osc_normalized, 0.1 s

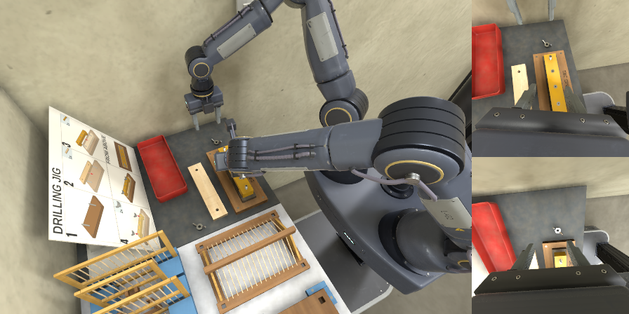R 392 -446 922, 0 0 -100, -100 0 0, 66. L 385 -263 912, -10 -56 -82, -97 24 -5, 58. Base. Camera 562 177 1530, -25 -57 -78, -91 42 -2

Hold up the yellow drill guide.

[0.000, 0.000, 0.000, 0.000, 0.000, 0.000, -0.20, -0.035, -0.021, -0.078, -0.036, 0.029, 0.095, -0.05, 0.000, 0.000, 0.000]
